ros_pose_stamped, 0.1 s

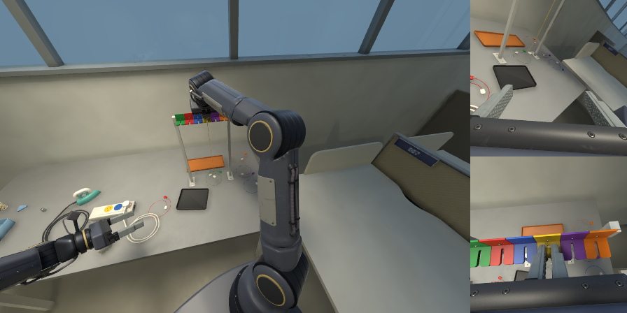R 655 -318 477, 57 -24 -79, -39 -92 0, 8. L 486 96 253, 15 -94 -32, -86 -29 42, 110. Camera 42 -48 814, 61 -43 -66, -57 -82 0
right_pose: {position: {x: 0.6545, y: -0.3175, z: 0.4768}, orientation: {x: 0.927, y: -0.185, z: 0.318, w: 0.066}}
right_gripper: {position: 0.0078}
left_pose: {position: {x: 0.4859, y: 0.0963, z: 0.2535}, orientation: {x: 0.722, y: -0.371, z: 0.348, w: 0.469}}
left_gripper: {position: 0.1100}

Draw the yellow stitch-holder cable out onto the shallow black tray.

right_pose: {position: {x: 0.6470, y: -0.3149, z: 0.4813}, orientation: {x: 0.927, y: -0.186, z: 0.319, w: 0.066}}
right_gripper: {position: 0.0004}
left_pose: {position: {x: 0.4860, y: 0.0964, z: 0.2534}, orientation: {x: 0.722, y: -0.371, z: 0.348, w: 0.468}}
